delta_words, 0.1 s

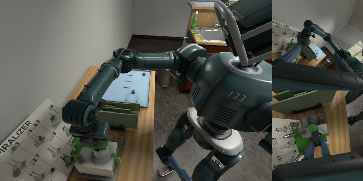R -139 482 265, 0 98 20, 99 2 -11, 21. L 24 291 75, -40 10 91, 82 -41 40, 110. Base. Camera 715, 1 66 75, 100 -1 0

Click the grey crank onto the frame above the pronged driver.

R left 1 down 8 tipright 1 close 21 L left 2 down 1 near 1 tipaway 0 B500500500
